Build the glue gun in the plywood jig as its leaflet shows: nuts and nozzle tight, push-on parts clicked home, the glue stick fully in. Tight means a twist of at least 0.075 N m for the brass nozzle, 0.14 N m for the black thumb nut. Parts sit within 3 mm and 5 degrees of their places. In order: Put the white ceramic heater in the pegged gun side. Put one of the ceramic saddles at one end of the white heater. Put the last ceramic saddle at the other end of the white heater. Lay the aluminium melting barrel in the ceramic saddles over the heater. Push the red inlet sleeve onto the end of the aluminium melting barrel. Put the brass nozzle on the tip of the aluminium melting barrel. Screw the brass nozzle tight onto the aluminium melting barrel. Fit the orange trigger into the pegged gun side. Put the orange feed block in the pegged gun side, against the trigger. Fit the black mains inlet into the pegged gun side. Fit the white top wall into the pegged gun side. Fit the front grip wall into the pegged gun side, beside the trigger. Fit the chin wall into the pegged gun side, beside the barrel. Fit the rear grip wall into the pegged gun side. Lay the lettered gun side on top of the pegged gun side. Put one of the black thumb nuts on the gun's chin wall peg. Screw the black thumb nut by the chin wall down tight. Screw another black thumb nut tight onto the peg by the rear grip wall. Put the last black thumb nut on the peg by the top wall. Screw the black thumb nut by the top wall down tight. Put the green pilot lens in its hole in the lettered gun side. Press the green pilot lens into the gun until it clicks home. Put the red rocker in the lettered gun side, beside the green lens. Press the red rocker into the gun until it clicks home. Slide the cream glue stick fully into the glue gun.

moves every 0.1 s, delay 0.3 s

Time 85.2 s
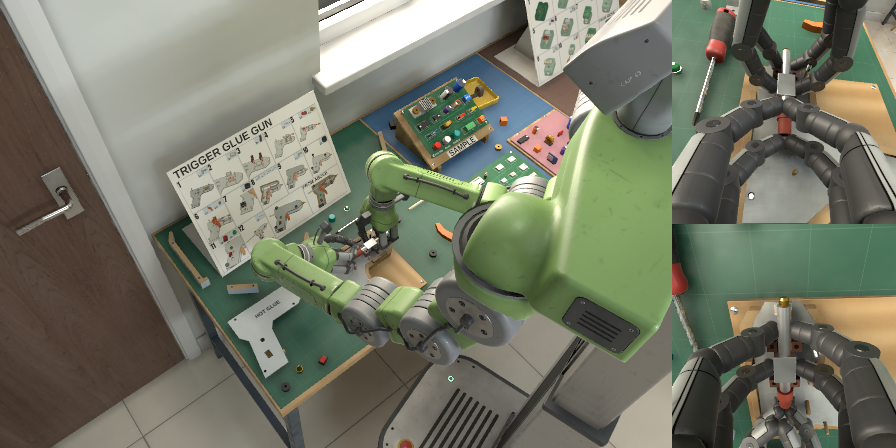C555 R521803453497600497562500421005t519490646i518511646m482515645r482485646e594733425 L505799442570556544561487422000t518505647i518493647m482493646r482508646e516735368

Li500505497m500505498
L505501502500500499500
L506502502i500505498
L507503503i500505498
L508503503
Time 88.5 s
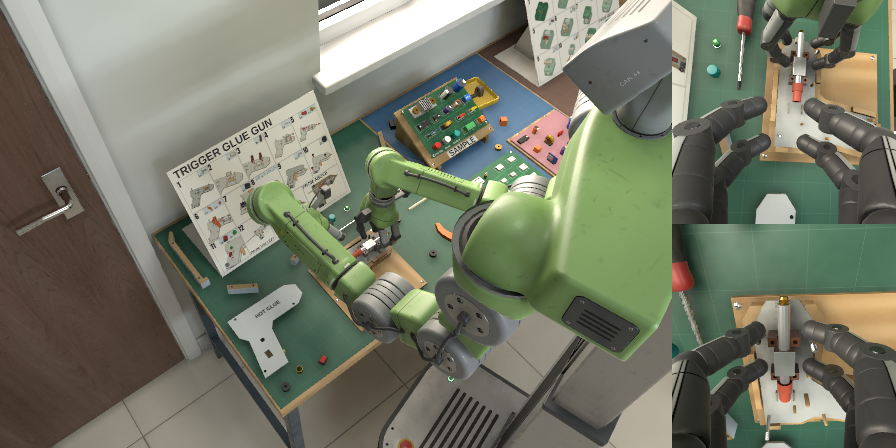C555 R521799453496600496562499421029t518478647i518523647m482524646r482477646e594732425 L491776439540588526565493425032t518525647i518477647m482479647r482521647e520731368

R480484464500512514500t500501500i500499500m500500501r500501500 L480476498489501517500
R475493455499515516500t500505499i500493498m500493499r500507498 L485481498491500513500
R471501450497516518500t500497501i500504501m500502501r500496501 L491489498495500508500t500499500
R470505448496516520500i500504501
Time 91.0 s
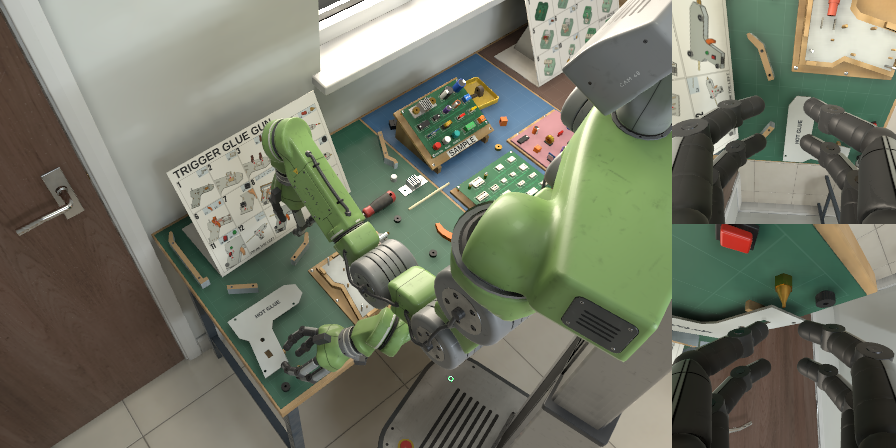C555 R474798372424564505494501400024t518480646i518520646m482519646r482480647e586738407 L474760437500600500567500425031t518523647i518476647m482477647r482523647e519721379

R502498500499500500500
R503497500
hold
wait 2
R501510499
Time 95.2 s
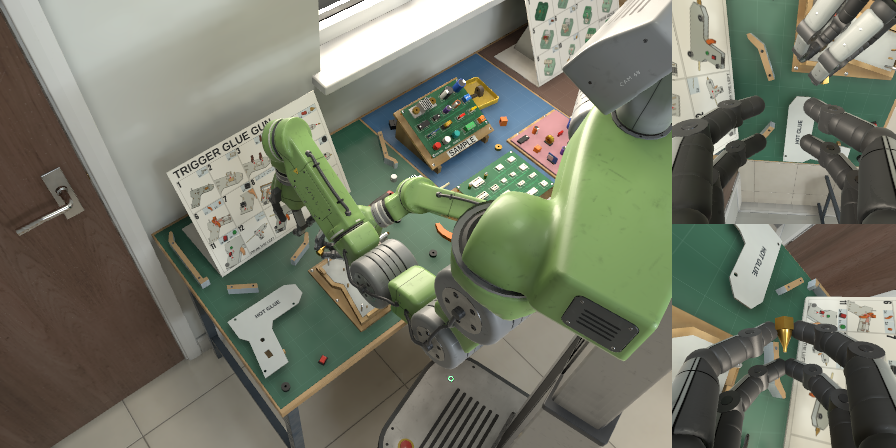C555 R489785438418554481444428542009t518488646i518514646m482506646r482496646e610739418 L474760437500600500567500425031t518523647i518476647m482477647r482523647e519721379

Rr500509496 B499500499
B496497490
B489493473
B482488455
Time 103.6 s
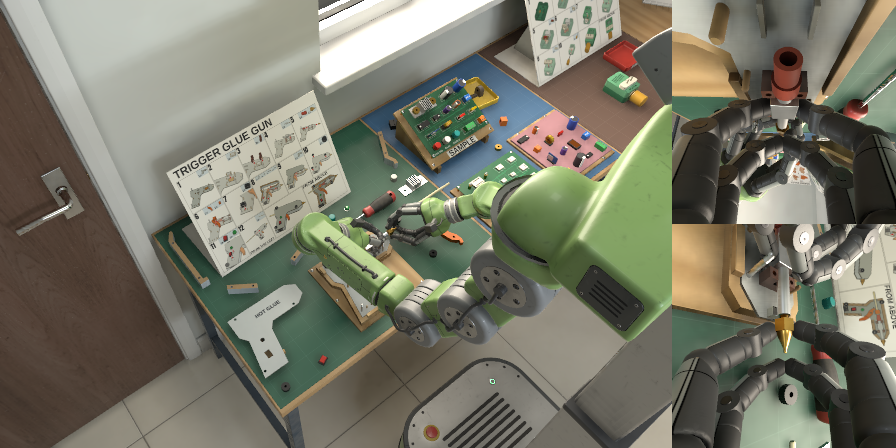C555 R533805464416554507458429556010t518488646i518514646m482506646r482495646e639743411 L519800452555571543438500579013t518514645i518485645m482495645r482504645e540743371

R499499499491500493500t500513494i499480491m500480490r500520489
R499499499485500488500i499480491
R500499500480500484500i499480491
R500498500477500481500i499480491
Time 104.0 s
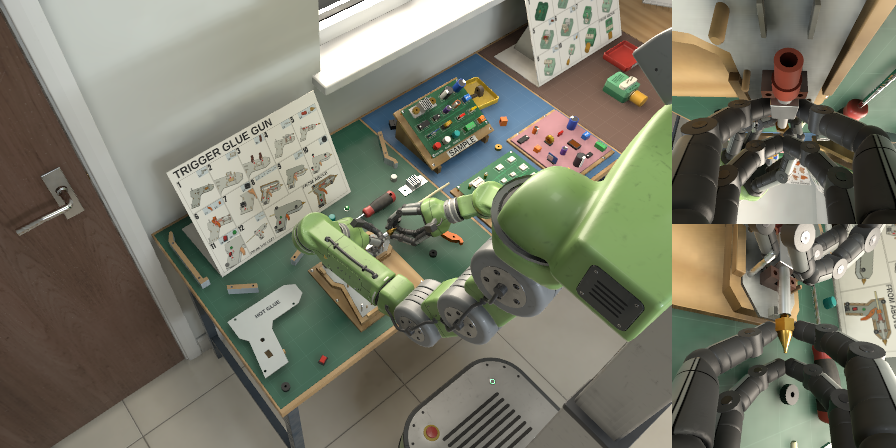C555 R533806464418557504456432559009t518488646i518514646m482506646r482495646e638742413 L519800451555571543438500579013t518514645i518485645m482495645r482504645e540743371

R499498500476500480500
R499498500476500481500 L501501499
R500499500476500482500 L501503499
R500499500481500485500 L501505499
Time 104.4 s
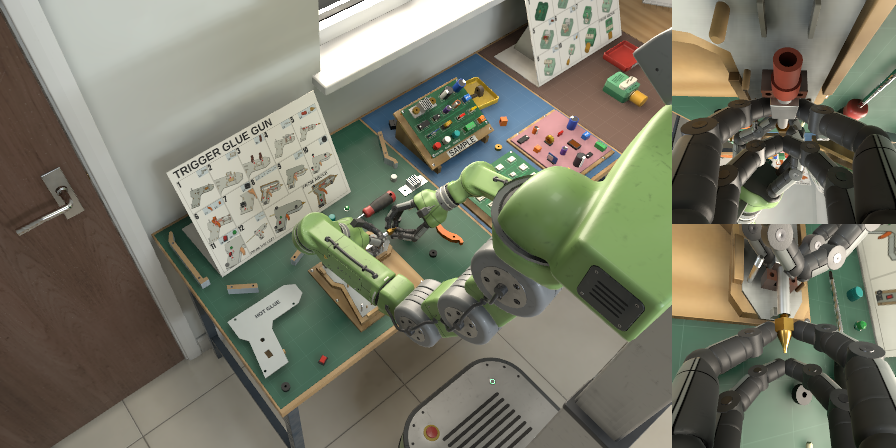C555 R534806463432572486444463574009t518488646i518514646m482506646r482495646e628737422 L519800452555571544438500579013t518514645i518485645m482495645r482504645e540743371

R500498500487500489500 L501506499
R500498499493499494500 L502506499
hold
hold
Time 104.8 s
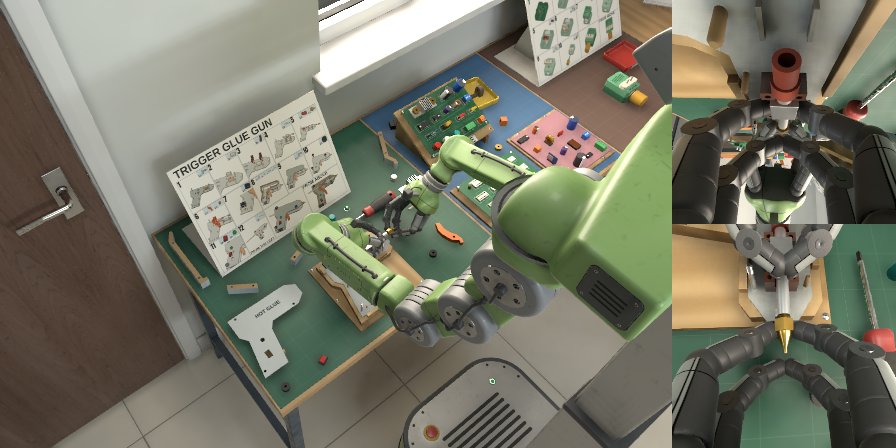C555 R534806463450578464440499580009t518488646i518514646m482506646r482495646e616732434 L519800452555571544438499579013t518514645i518485645m482495645r482504645e539743371

hold
R500498501499500501500t500510496i499485494m500485493r500515493
R500497502498499502500t500503499i500495499m500495498r500505498
R500498502500499502500t500499500i500501500m500501500r500499500
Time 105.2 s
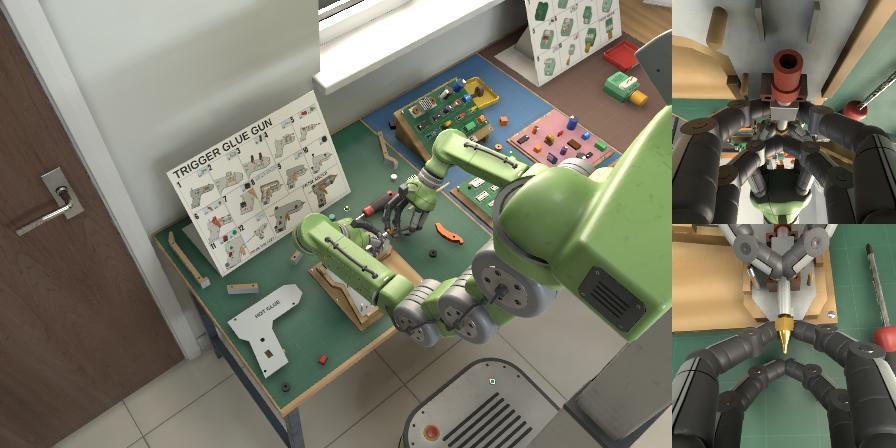C555 R534806462453579460440504580009t518488646i518514646m482506646r482495646e615731436 L519801452555571544438499579013t517514645i518485645m482495645r482504645e539743372

R500499501505499501500m500501500
R500498499514500500500t500499499i500501499m500501499r500499499
R500498498522501500500t500498499i500502499m500502499r500498499
R500497497527503500500t500495500i500506500m500507500r500493500
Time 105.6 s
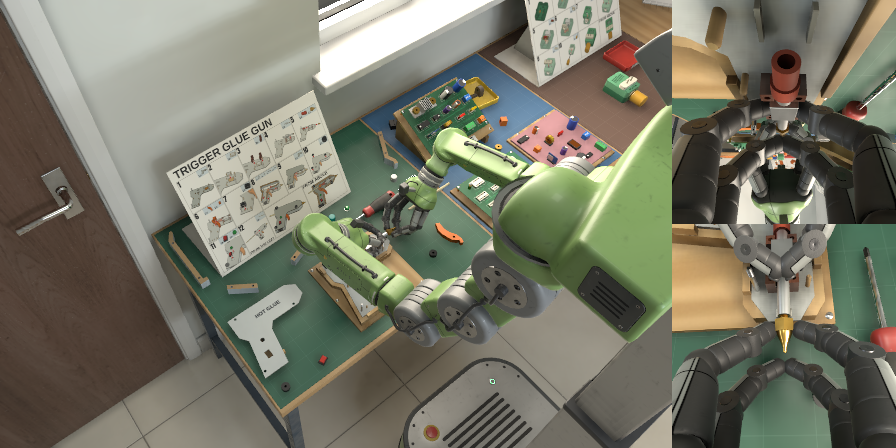C555 R534806463452578461439502579013t518486647i518515646m482508646r482493646e615731436 L519801452555571544438499579013t517514645i518485645m482495645r482504645e539743372

R500497497530504500500t500494501i500507501m500511501r500489501
R501497497531506501500t500497501i500504501r500490501
R501497496532507502500
R501498495531509502500i500498500r500497500
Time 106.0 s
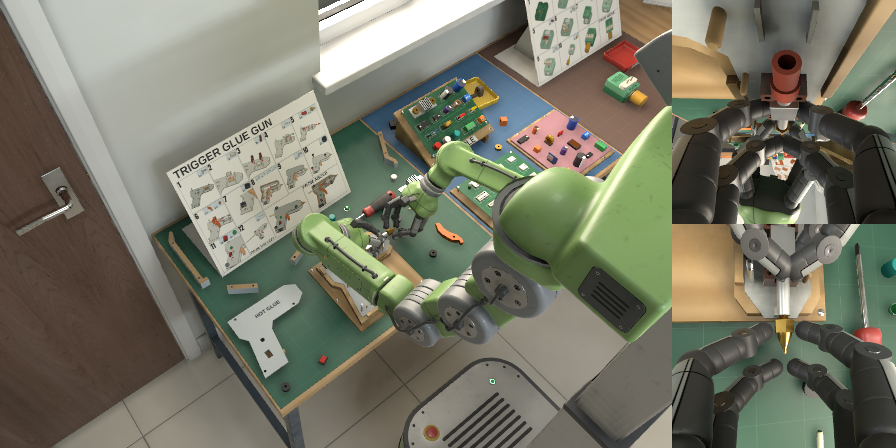C555 R534805463451587493441474577023t518481646i518520646m482514646r482487646e625734422 L519801452555571544438499579013t517514645i518485645m482495645r482504645e539743372

R500498495530510503500
R500499495527510504500 Lt501473485i499541474
R500500495524510504500t500503500i500498500m500497500r500503500 Li499541474
R500500496517508503500t500505500i500496500m500495500r500505500 Li499541474
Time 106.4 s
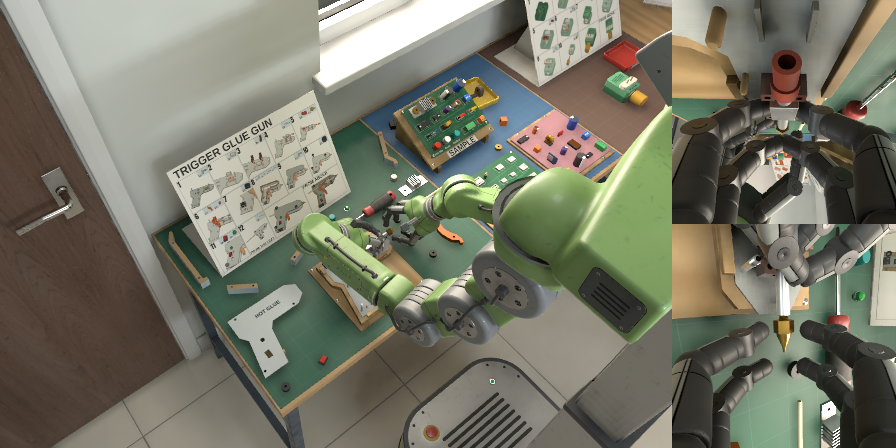C555 R534803463451580536451441564024t518481647i518520646m482519647r482481647e635737413 L519801452555571544438499579013t517514645i518485645m482495645r482504645e539743372

R499500498510505502500t500505500i500496500m500495500r500505500 Li499541474
R499500500500502497500t500506500i500496500m500495500r500505500 Li499541474
R498499501490501491500t500500499i500496500m500496500r500504500 Li499541474
R498497503480501484500i500496500 Li499541474
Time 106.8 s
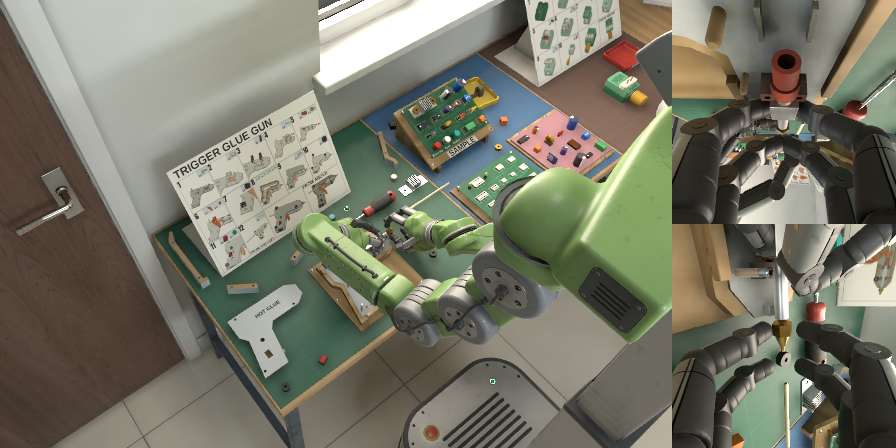C555 R534803462453566559460425552016t518484647i518517646m482515647r482485647e636740412 L519801452555571544438499579013t518514645i518485645m482495645r482504645e539743372

R497497504472500479500t500506498i500496498m500495498r500504498 Li499541474
R496498503468500476500t500513496i500489495m500488494r500512494 Li499541474
R496498503467499475500t500517494i500481492m500482491r500518491 Li498541474
R496498504469499476500t500515493i500479490m500485492r500516492 Li498541473
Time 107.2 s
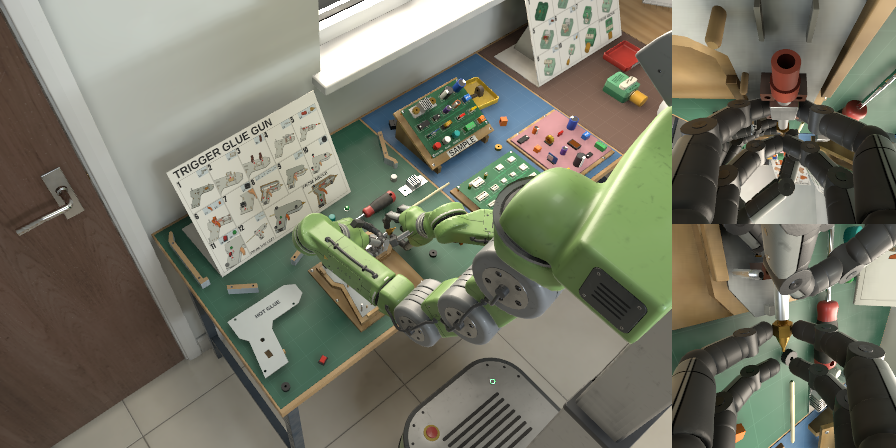C555 R534803462469585542448448568013t518485647i518514646m482511646r482489646e626735415 L519800452555571544438499579013t518514645i518485645m482495645r482504645e539743372

R496498504471500478500t501514494i500478490m500486493 Li498541473
R497498503475500482500i500479490r500513493 Li498541473
R499498503480500486500i500480491m500487494r500513494 Li498541473
Rt500507497i500489496m500493497r500507497e477486519 Li498541473
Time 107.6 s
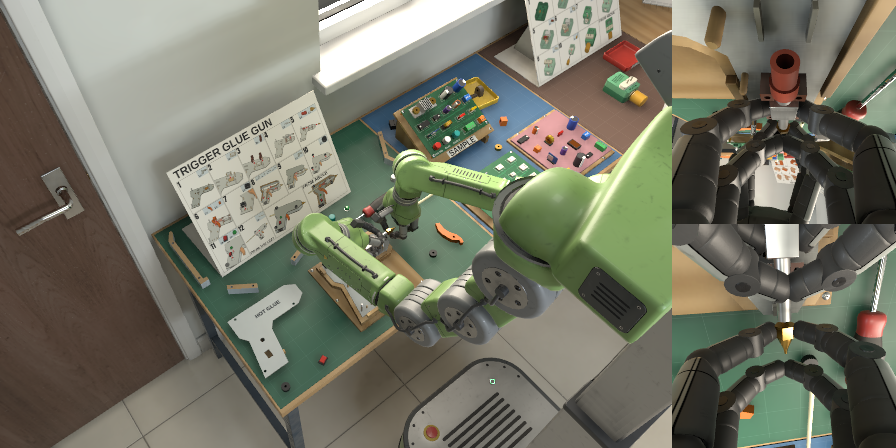C555 R533803463497600506439493579010t518488646i518514646m482505644r482495643e607727425 L519801452555571544438499578013t518514645i518485645m482495645r482504645e539743372

R501498499502500502500t499500500i500499500m500499500r500501500 Li498541473
R503499497513500510500t500499500i500501500m500501500r500499500
R504500496520500516500t500499500i500502500m500501500r500499500
R504501496524500519500t500498499i500502499m500502499r500498499
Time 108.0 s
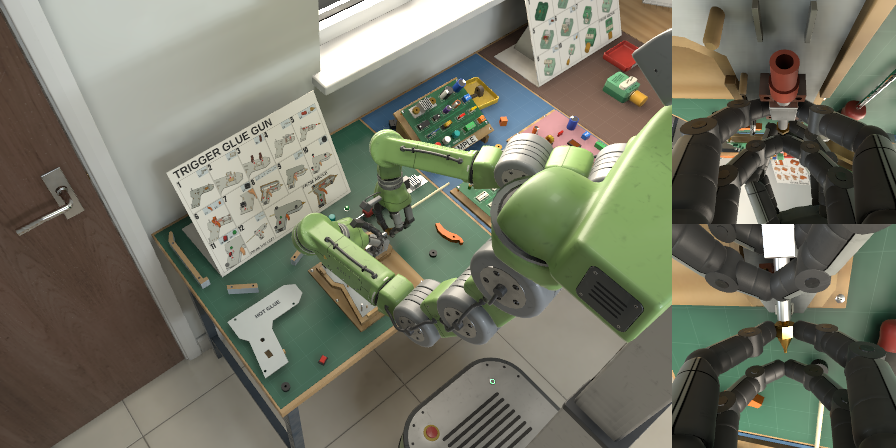C555 R533803463511598487440517578012t518487647i518514646m482506644r482494644e591718437 L519801452555571544438499578013t518514645i518485645m482495645r482504645e540744371

R504501496528500521500t500498499i500502499m500502499r500498499
R503501496531500523500t500497500i500503500m500503500r500497500
R504502496532500525500m500506501r500495501
R504503496532499524500t500501501i500499501m500503503r500496503
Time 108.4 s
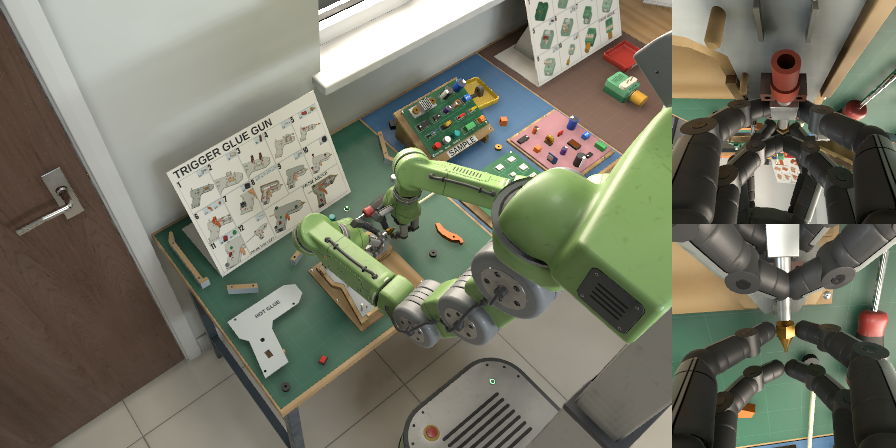C555 R534803463490598514440483578016t518485646i518517646m482508644r482492644e607727426 L519800452555571544438499579013t518514645i518485645m482495645r482504645e539744372

R503503496526499520500t500504501i500496501m500500503r500499503
R501502497517499514500t500505500
R499500499504499504500t500501499i500495500
R498499500492499494500t500503499i500498499m500498499r500502499
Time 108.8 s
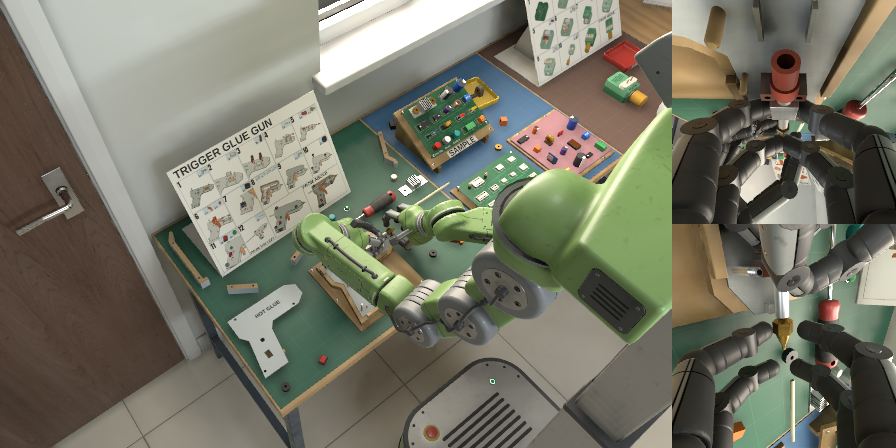C555 R534803462459572556456431557017t518485647i518518647m482513646r482487646e633738412 L519800452555571544438499579013t518514645i518485645m482495645r482504645e539744372

R497498503481500485500t500507498i500492497m500493497r500507497
R497498503473501479500t500512496i500487494m500487494r500513494
R496497503468500476500t500515493i500480491m500483491r500517491e446480525
R496498504467499475500t500513494i500482492m500487493r500513494
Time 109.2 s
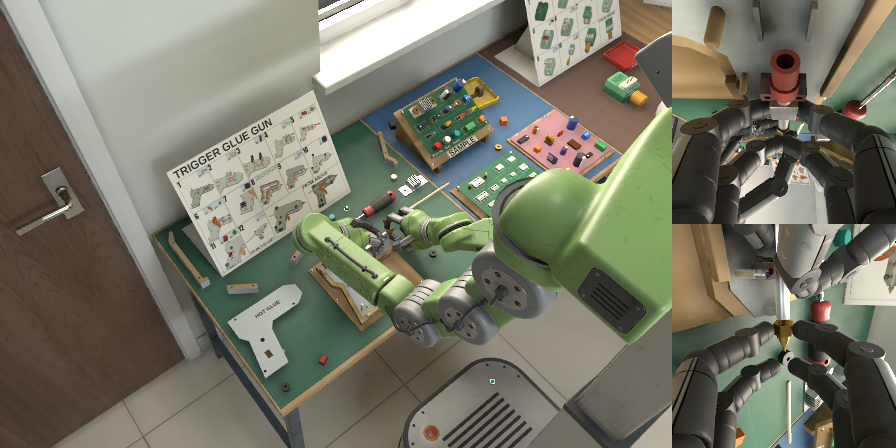C555 R534803462460575553454433559013t518486647i518515647m482510646r482489646e633738412 L519800452555571544438499579013t518514645i518485645m482495645r482504645e539744372

R496498504469499477500t500511495i500484494m500489495r500510495
R497498503471500478500i500485494
R497499503475500481500i500484493
R498499502480500485500i500483493
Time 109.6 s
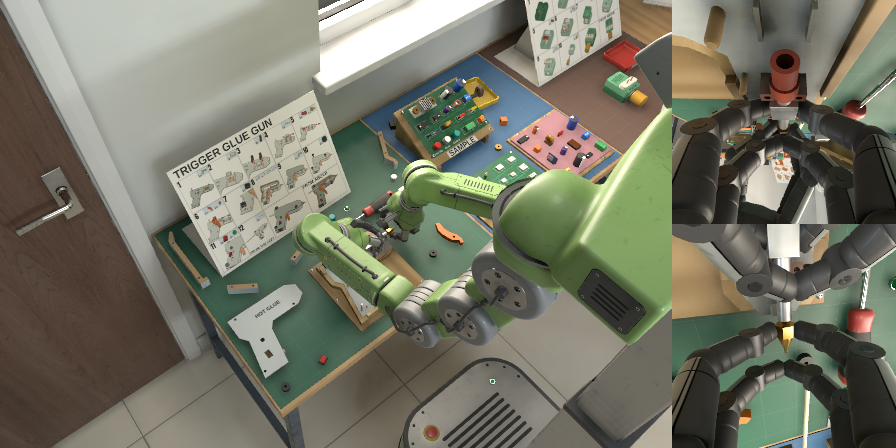C555 R533803463492599511439487578010t518488646i518514646m482505644r482494644e607727425 L519801452555571544438499579013t518514645i518485645m482495645r482504645e539744372

R500499501487500491500e470481524 Le500499500
R501499500494500496500
hold
R501499499
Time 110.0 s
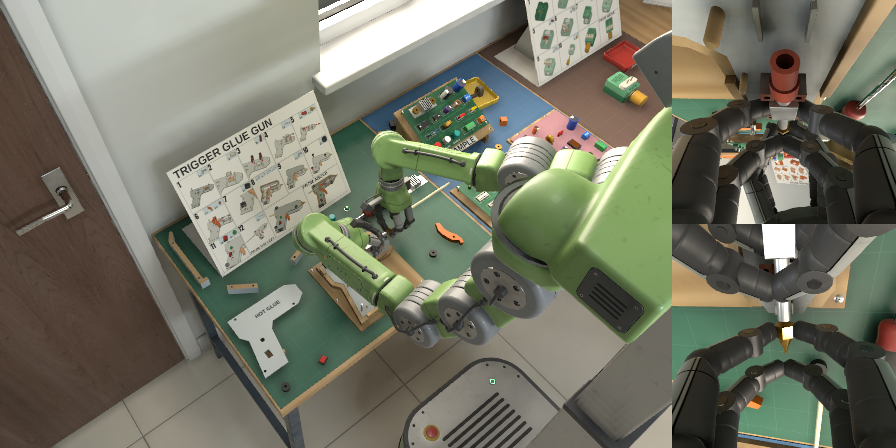C555 R533803463514598483440522577010t518488646i518514646m482505644r482494644e588716439 L519801452555571544438499579013t518514645i518485645m482495645r482504645e540744372

hold
R500500500502500502500t500506498i500491497m500494498r500506498
R500500499507500506500t500499500i500499500m500499500r500501500 Lt500472484i500541474
R502500497514500511500i500501500m500501500r500499500
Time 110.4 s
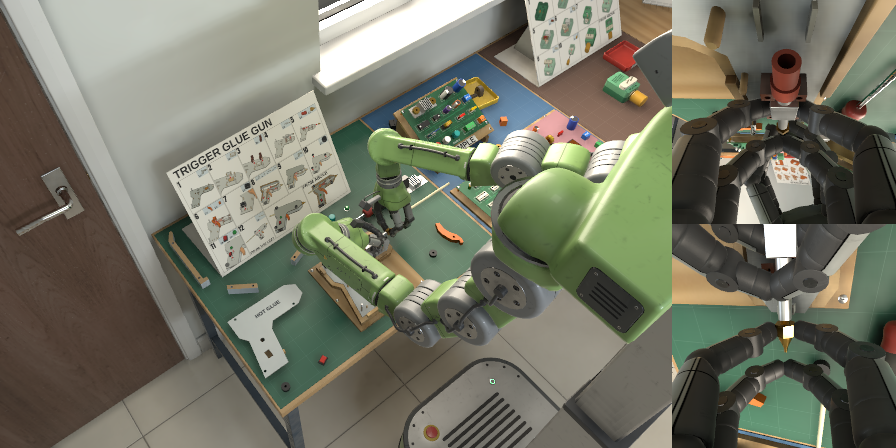C555 R533803463515597482441524577010t518488646i518514646m482505644r482494644e588715440 L519801452555571544438499579013t518514645i518485645m482495645r482504645e539744372

R503500497521500516500t500499500i500502500m500501500r500499500
R504501496525500519500t500499499i500502499m500502499r500498499e557535461 Le500499500
R504501496528500521500t500497500i500503500m500503500r500497500
R504502496531500523500t500496500i500503500m500504500r500496500
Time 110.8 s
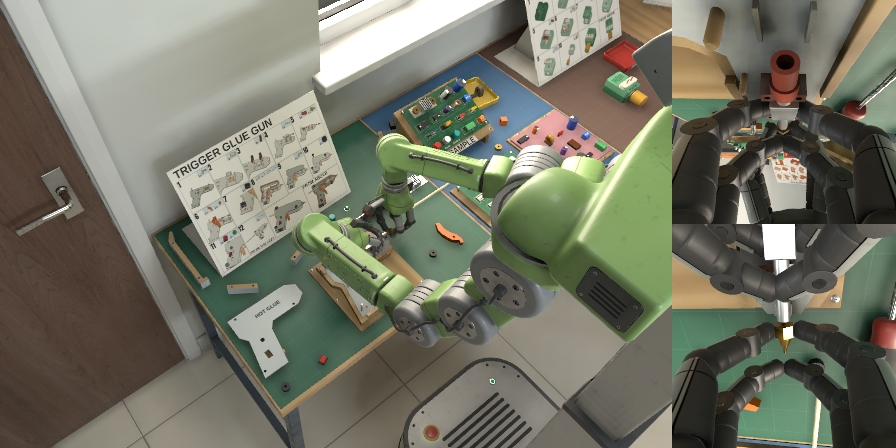C555 R533803463500600500439501579014t518486647i518516646m482507645r482492645e601723430 L519801452555571544438499579013t518514645i518485645m482495645r482504645e539744372

R504503497533500525500t500497500i500502500r500496500
R504503497532500525500t501503500i500498500m500501502r500498502
R503501496526499520500i500496500r500500502
R501501497517499513500t500504500r500501502
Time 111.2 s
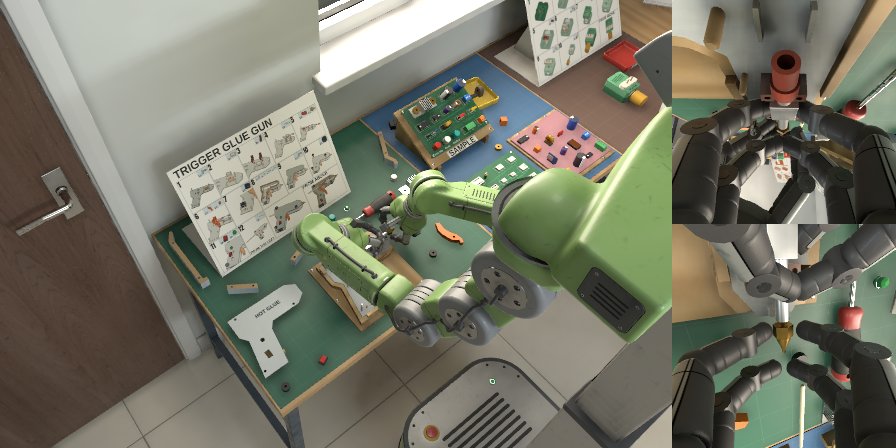C555 R534803462470587540447450569021t518482646i518519646m482511645r482489644e625736415 L519801452555571544438499579013t518514645i518485645m482495645r482504645e539743372

R499500499504499504500t500499500i500496500
R498499500492500495500i500496500
R498498502481500485500t500503499i500498499m500497499r500503499
R498498503473500478500t500510497i500491496m500489495r500511495
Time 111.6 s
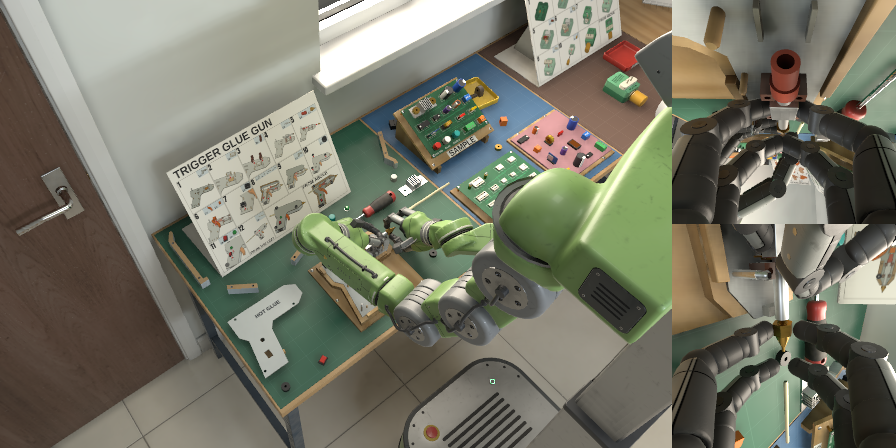C555 R534803462455567559459426553014t518485647i518515646m482511647r482488647e635740412 L519801452555571544438499579013t518514645i518485645m482495645r482504645e539743372

R497498504468500476500t500515494i500483492m500482491r500518491
R496497504467500475500t500515494i500480491m500482491r500518491
R496497504469499477500i500480491
R497498504472499478500
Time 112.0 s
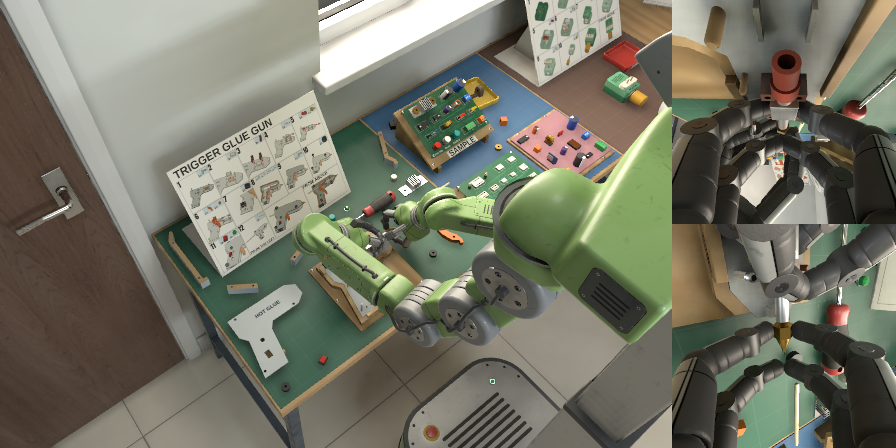C555 R533803462477592531444461573011t518487646i518513646m482505644r482494644e620733418 L519801452555571544438499579013t518514645i518485645m482495645r482504645e539743372

R498498503476500481500
R499498502480500485500
Rt500507497i500490496m500492496r500508496
R501498500502500502500t500500499i500499500m500499500r500501500
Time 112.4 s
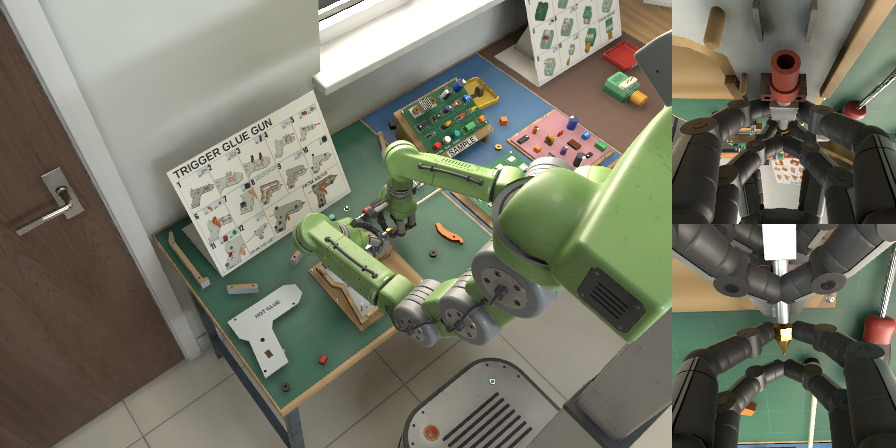C555 R533803463507600493439510579010t518487646i518513645m482505644r482494644e595720434 L519801452555571544438499578013t518514645i518485645m482495645r482504645e539743372

R503499498513500510500t500499500i500501500m500501500r500499500
R504499496520501516500t500499500i500502500m500501500r500499500
R504500495524500518500t500499500i500502500m500502500r500498500
R504501496527500521500t500498500i500502500m500502500r500498500
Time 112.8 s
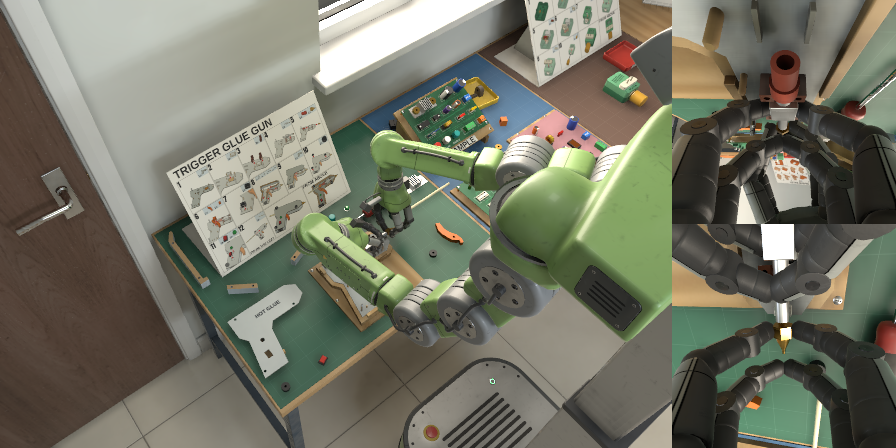C555 R533803463507599492439511578013t518485646i518514646m482506645r482493645e595719434 L519801452555571544438499579013t518514645i518485645m482495645r482504645e540743371

R504502496530500523500t500498500i500503500m500503500r500497500
R505503496532500525500m500506500r500494500
R504503497532500525500t500502501i500499501m500502502r500499502
R503502497527499520500t500504501i500496501
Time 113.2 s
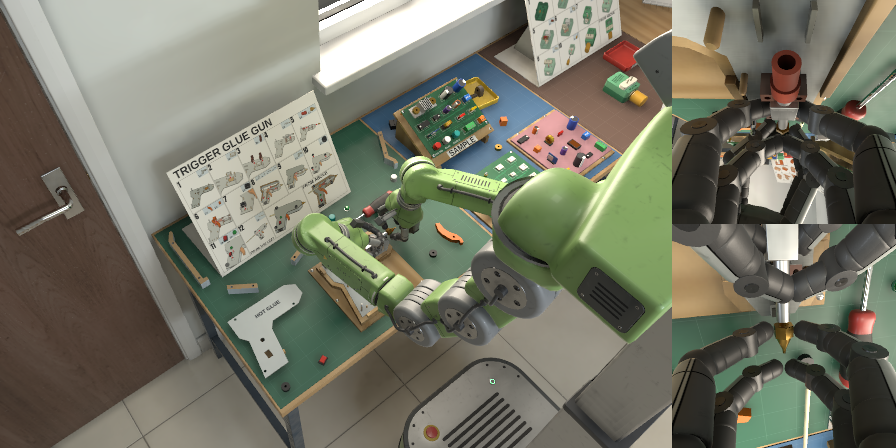C555 R533803462479594528443465574018t518483646i518517646m482509645r482490645e618731419 L519801452555571544438499579013t518514645i518485645m482495645r482504645e539743372

R501501497519499514500t500505500
R499500498506499505500t500500499i500494500r500501500
R498499500493500496500t500505498i500495498m500495498r500504498
R498498503481500486500t500509497i500491496m500491496r500509496
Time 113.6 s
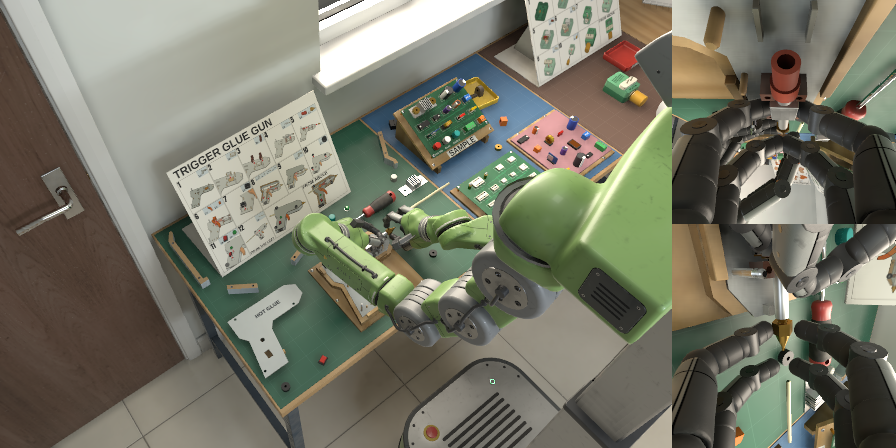C555 R534803462456568558458427554014t518485648i518515647m482511647r482489647e634738412 L519801452555571544438499579013t518514645i518485645m482495645r482504645e539743372

R497498503473500479500t500513495i500487494m500487494r500513494e460484516
R496497503468500476500t500513495i500484493m500487494r500513494
R496498503467500475500t500511495i500485493m500489495r500511495
R496498503469499477500i500486494m500491496r500510496
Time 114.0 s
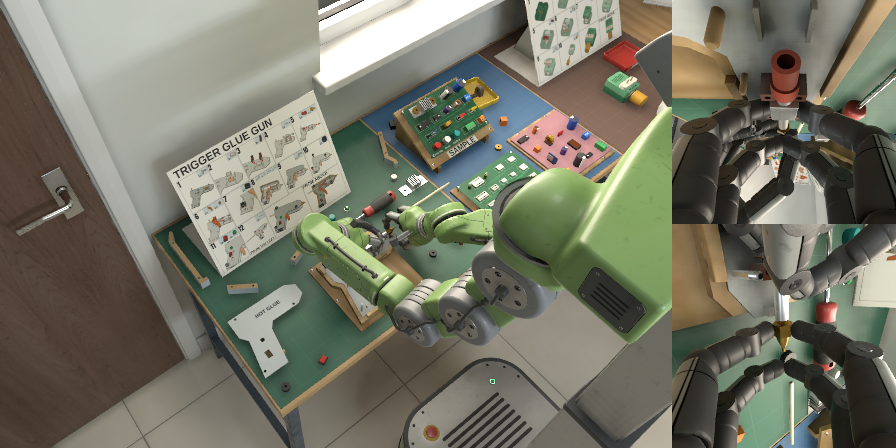C555 R534803462468585542448447567011t518487647i518513646m482506645r482494644e626735415 L519801452555571544438499579013t518514645i518485645m482495645r482504645e539743372

R497498503472499479500t500509496i500487495r500509496
R497499503475500481500i500486494
R498499502480500484500t501510496m500491495
R500498501488500491500t500506498i500491497m500494498r500506498e471484522 Le500499500
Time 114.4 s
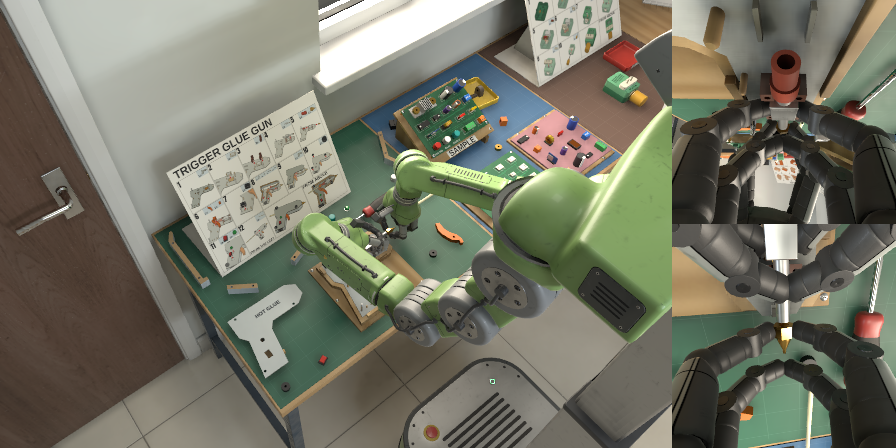C555 R533803463495600506439492579010t518487646i518513646m482506645r482494645e608727425 L519801452555571544438499579013t518514645i518485645m482495645r482504645e539743372

R501498499500500500500t500501500i500499500m500499500r500501500
R502499497510500508500t500499500i500501500m500501500r500499500
R504500496518500514500i500502500m500501500r500499500
R504500496523500518500t500498499i500502499m500502499r500498499
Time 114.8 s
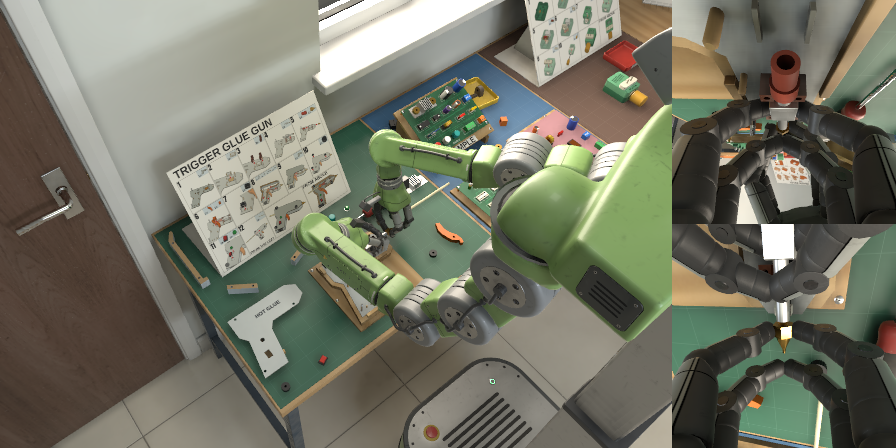C555 R533803463513598484440520577011t518486647i518513646m482506645r482494645e589716438 L519801452555571544438499579013t518514645i518485645m482495645r482504645e539743372

R504501496527500521500t500498500i500502500m500502500r500497500
R504502496530500523500t500496500i500504500m500508501r500492501
R504503496532500524500t500498500i500503500m500509501r500492501
R504503496532500524500t500501500i500499500m500502501r500498501
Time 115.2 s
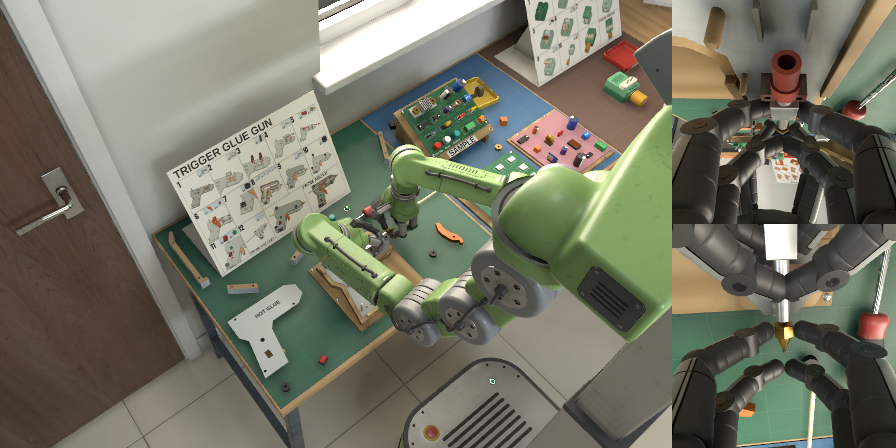C555 R533802462488598516440480578016t518484646i518516646m482508645r482491645e611728423 L519801452555571544438499579013t518514645i518485645m482495645r482504645e539743372

R503503496527499521500t500505500i500496500m500497501r500503501
R502503496520499516500m500497501r500503501
R500501498509499507500t501500500i500496500m500498500r500503500 Lt501472484i499541474
R500499500496499497500i500496500m500499500 Li499541474
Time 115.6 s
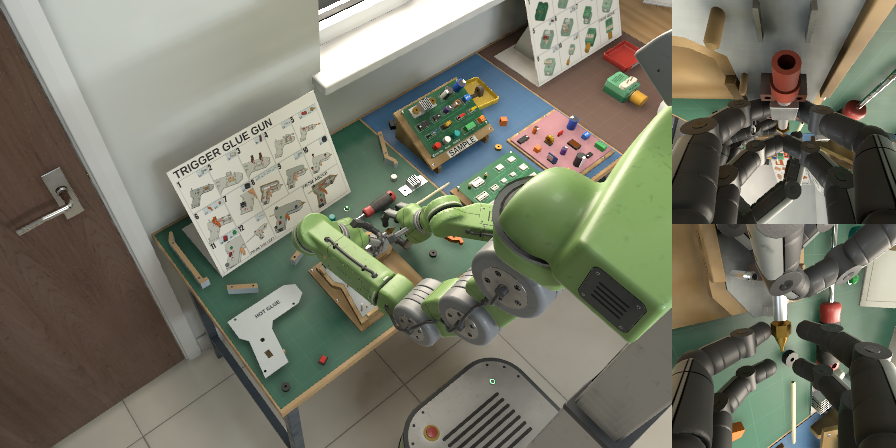C555 R534803462460574553455433559017t518484647i518517646m482513646r482486646e632737413 L519801452555571544438499579013t518514645i518485645m482495645r482504645e539743372

R499498503484500488500t500506498i500495498m500493498r500506498 Li499541474
R498498504474500480500t500512496i500488495m500486494r500513494 Li499541474
R497498503469500476500t500517493i500481491m500480490r500519490 Li499541474
R496498503467500475500 Li499541474
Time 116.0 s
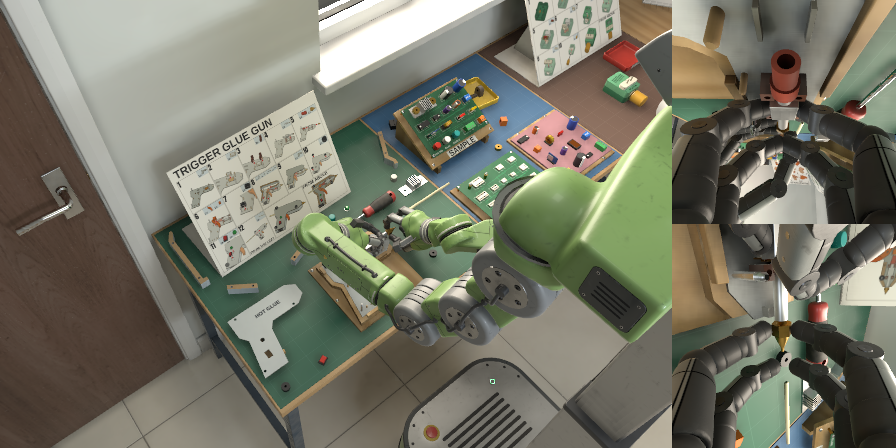C555 R534803462460576552454435560013t519484647i518513646m482510646r482490646e631737413 L519800452555571544438499579013t518514645i518485645m482495645r482504645e539743372

R496498504469500476500i500480490r500516492 Li499541474
R497498504472499478500i500479490 Li499541474
R497499503475499481500
R498499502479500484500e450472536 Le500499500
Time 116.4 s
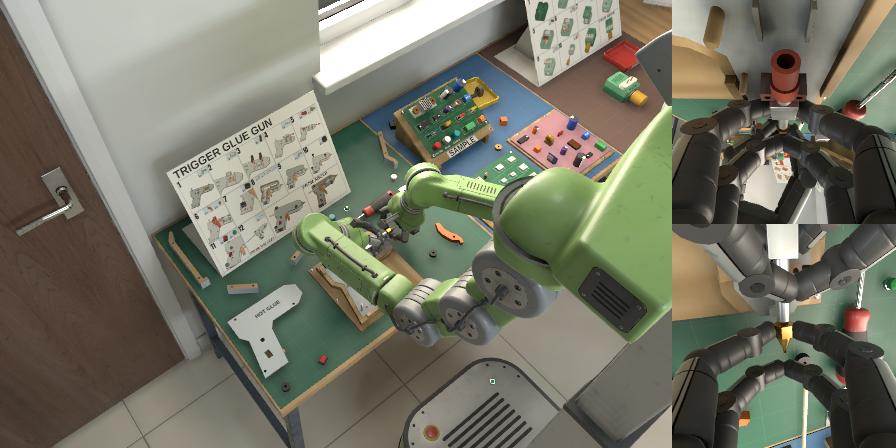C555 R533803463490599513440484578010t519487646i518513646m482505644r482494644e609727424 L519801452555571544438499579013t518514645i518485645m482495645r482504645e539743372

R499499501484501488500
R500499500491501493500
R501498499497500498500
hold
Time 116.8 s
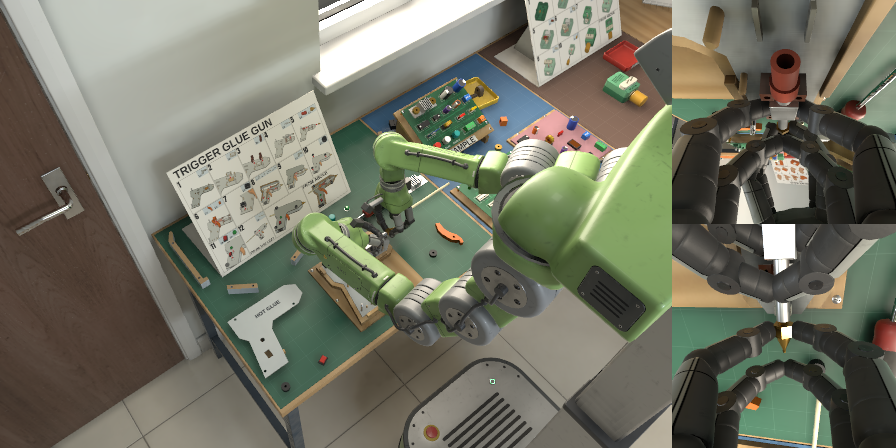C555 R533803463513598484440521577010t519487646i518513646m482505644r482494644e589716439 L519801452555571544438499579013t518514645i518485645m482495645r482504645e539743372

hold
R500500499505500504500t500509496i500486494m500489495r500511495
R500500498512500509500t500503499i500496499m500497499r500503499
R502500496518500514500t500499500i500501500m500501500r500499500e546532466
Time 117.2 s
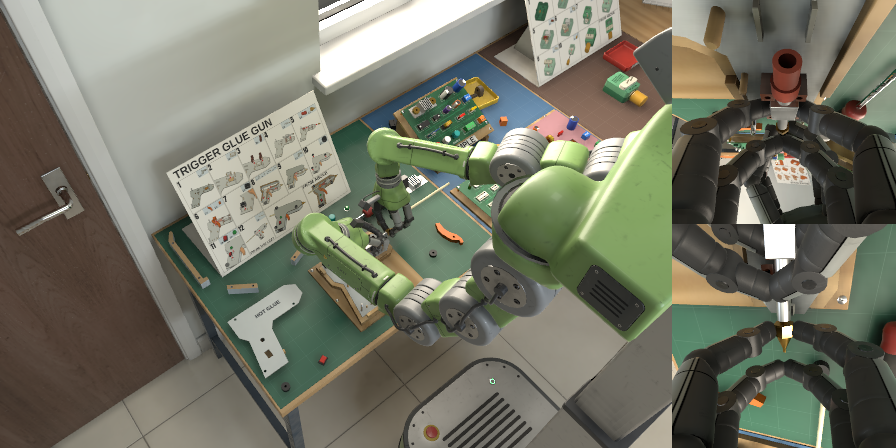C555 R533803463515597481441524577010t519487646i518513646m482505644r482494644e587714440 L519801452555571544438499579013t518514645i518485645m482495645r482504645e539743372

R503500496523500518500t500499500i500501500m500501500r500499500
R504501496527500521500t500498500i500502500m500502500r500499500
R504501496530500523500t500498500i500502500m500502500r500498500
R505502496532500524500t500496500i500503500m500503500r500497500
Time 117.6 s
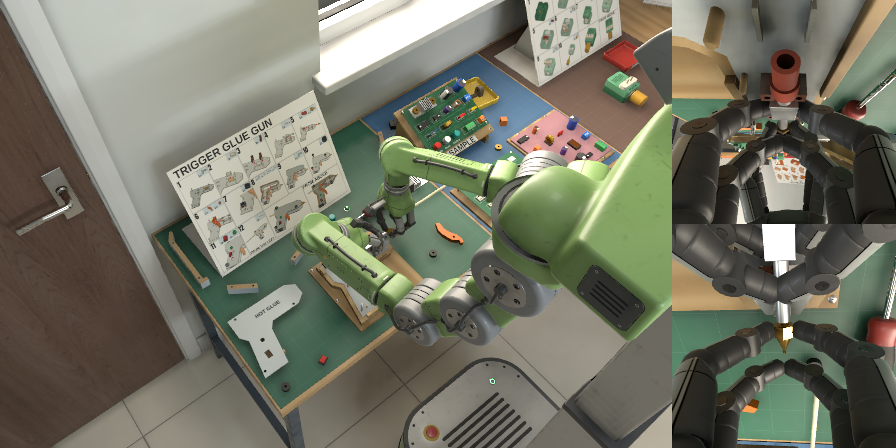C555 R533803463497600504439495579013t518486646i518515646m482507645r482493645e603726428 L519800452555571544438499579013t518514645i518485645m482495645r482504645e539743372

R505503496533500525500t500498500
R503503497529499522500t500504500i500496500m500502502r500498502
R502502497522498517500t500504500
R501500498511499509500t500504500
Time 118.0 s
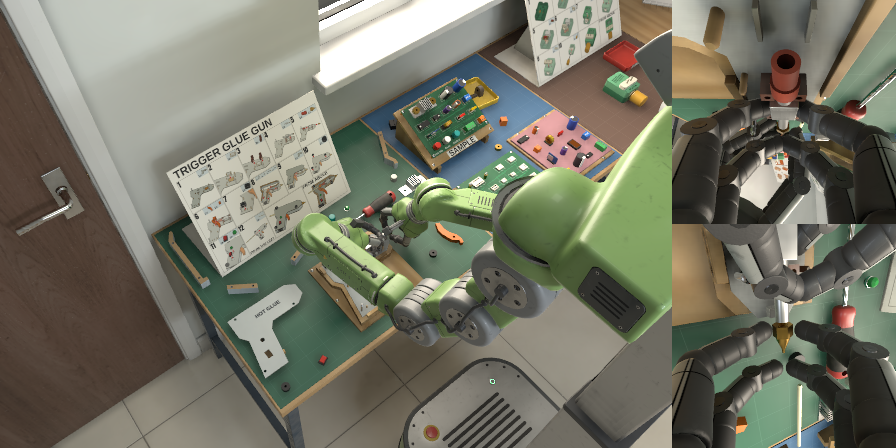C555 R534803462466583545450444566020t518482646i518518646m482510645r482490645e628736414 L519800452555571544438499579013t518514645i518485645m482495645r482504645e539743372

R500499500498500499500t500501500i500499500m500499500r500501500
R499498502486500490500t500506497i500491496m500491496r500509496
R498498503476500482500t500512495i500484493m500483492r500516493
R496497503470500477500t500515493i500480490m500481490r500518490
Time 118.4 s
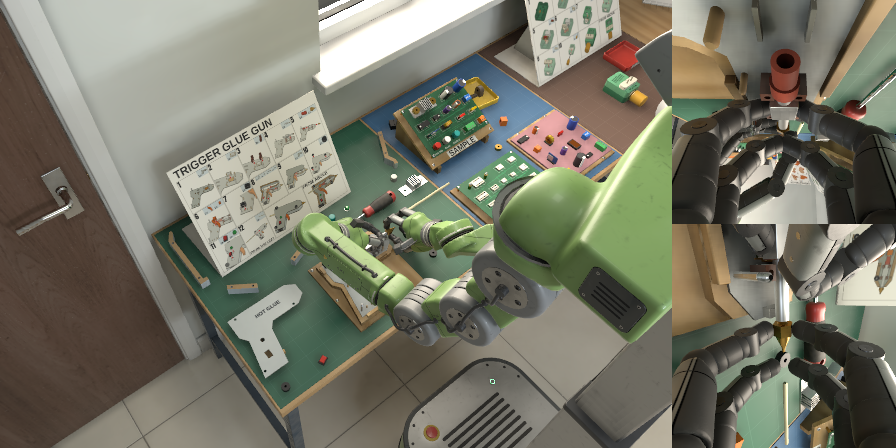C555 R534803462456569557458428555014t518485647i518514647m482511647r482489646e634739412 L519800452555571544438499579013t518514645i518485645m482495645r482504645e539743372

R496497503468500475500i500481491m500485492r500515492
R496497504468499475500i500480491m500484492r500515492
R497498504470499477500
R497498503473500480500
